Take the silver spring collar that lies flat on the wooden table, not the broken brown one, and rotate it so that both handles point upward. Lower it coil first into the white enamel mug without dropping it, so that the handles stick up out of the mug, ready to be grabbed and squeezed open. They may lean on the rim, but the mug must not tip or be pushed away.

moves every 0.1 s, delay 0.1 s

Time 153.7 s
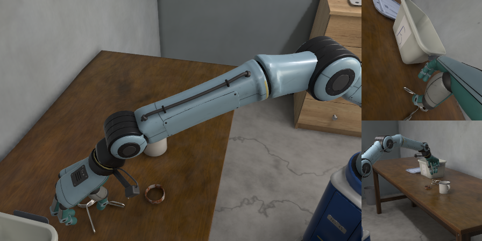C541 R441661360491598519410500457050t518522648i528590649m507590649r488548579l474546571e574585394

hold
hold
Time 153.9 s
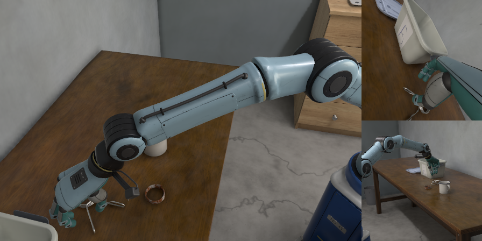C541 R440662360491598519410500456050t518522648i528590649m507590649r488548579l474546571e574585395

R500501501
R501506500t500504500i500497500m500497500
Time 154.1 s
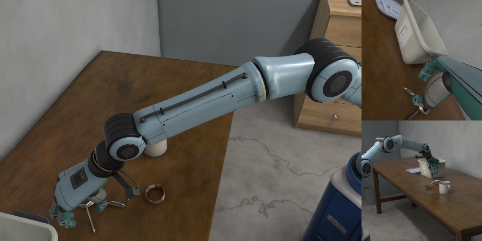C541 R440662360490598519411500455050t518522648i528590649m507590649r488548579l474546571e574585395

R502512500t500505500i500496500m500496500
R503518499t500505500i500496500m500496500
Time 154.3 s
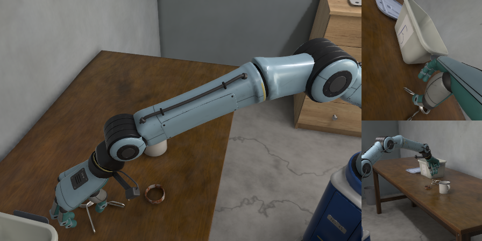C541 R440663360490598519410500455047t518524648i528588649m507588649r488548579l474546571e574585395

R503523499500499499500t500504500i500496500m500496500
R503525499t500503500i500496500m500496500
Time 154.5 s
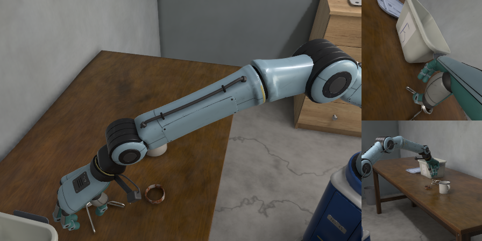C541 R441666360491598519411500455041t518527648i528586649m507586649r488548579l474546571e574586395

R502525500t500503500i500496500m500496500
R502522500t500504500i500496500m500496500
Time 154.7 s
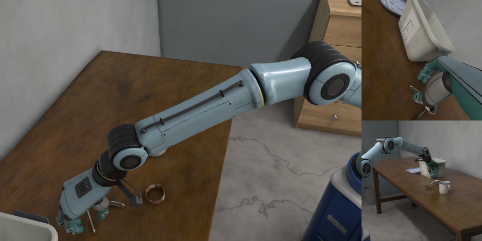C541 R441671359491598519411501455037t518529648i528583649m507583649r488548579l474546571e573587394

R501519500i500496500m500496500
R501514500t499504500i500496500m500496500
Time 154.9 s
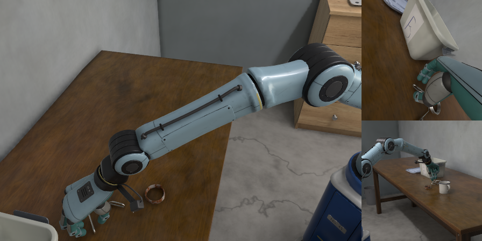C541 R441675359491598519411501455032t518531648i528580649m507580649r488548579l474546571e573588394

R500510500t499504500i500496500m500496500
R500505500t500504500i500496500m500496500
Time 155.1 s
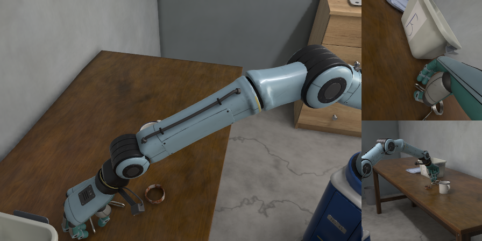C541 R441677359491598519411501455027t518533648i528578649m507578649r488548579l474546571e572589394

Rt500504500i500496500m500496500
Rt500504500i500496500m500496500
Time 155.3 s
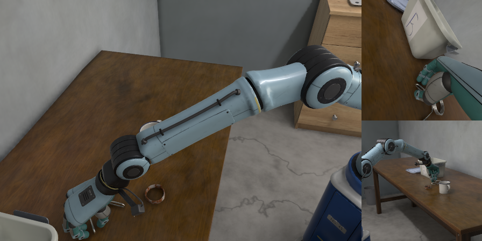C541 R441677359491598518411500455022t518536648i528576649m507575649r488548579l474546571e572589394

R501503500500500500500t500504500i500495500m500496500
Rt500504500i500495500m500496500
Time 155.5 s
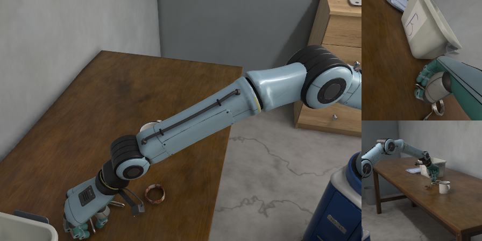C541 R441677359491598518411500455017t518538648i528574649m507573649r488548579l474546571e572589394

Rt500504500i500495500m500496500
Rt500504500i500494500m500496500
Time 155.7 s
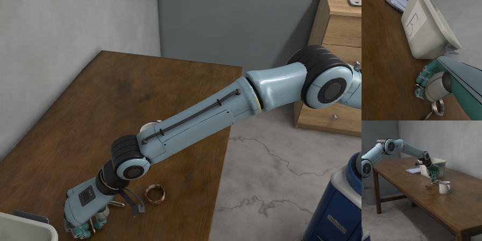C541 R441677359490598518411500455012t518540648i528571649m507570649r488548579l474546571e572589394

R501503501t500504500i500494500m500496500
Rt500504500i500493499m500496500
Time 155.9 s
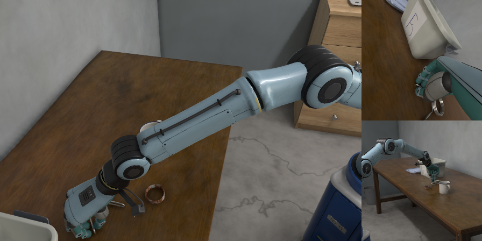C541 R441677359490598518411499455007t518543648i528569650m507568649r488548579l474546571e572589394

Rt500504500i500493499m500496500
Rt500505500m500496500
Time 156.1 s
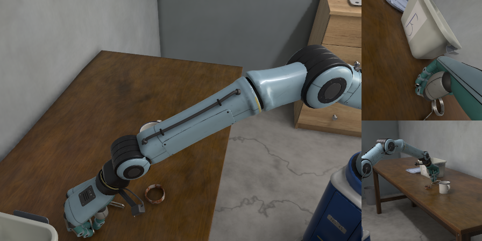C541 R441677359490598518411500455002t518545648i528565649m507565649r488548579l474546571e572589394

Rt500503499i500499500m500499500l501500499
Rt501510496i499497498m500497498r500500497l501500497
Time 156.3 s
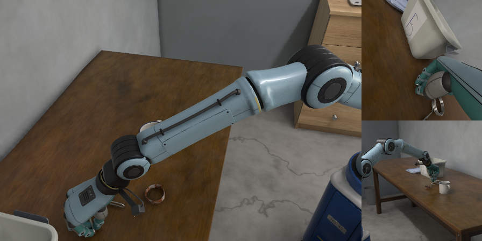C541 R441677359490598518411500455000t518546649i529563650m507564649r488548579l474546571e572589394

Rt501516494i498493497m500494496r500500496
R503497503499500499500t501517494i498492497m499493496l501500497
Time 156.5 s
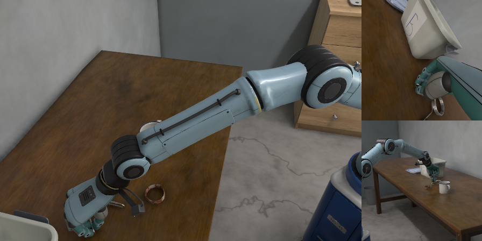C541 R441678359490598518411500455000t518547648i528563649m507564649r488548577l475546570e572589394

R505487507497501497500i498492497m499493496r500500496l501501497
R508474514494503495500m499492496l501501497
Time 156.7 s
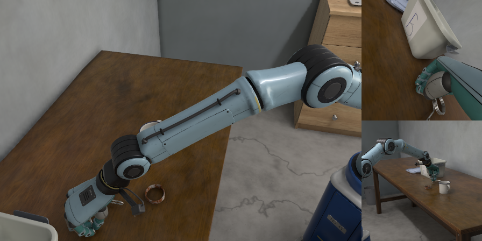C541 R442677360491598518411500455000t518548647i528562649m507564648r488548575l475546568e572589394

R510461520490505493500t501513496i498494498m500492497r500500497l500500497
R513454527487507490500t501510497i499496499m500494497r500501497l500500497
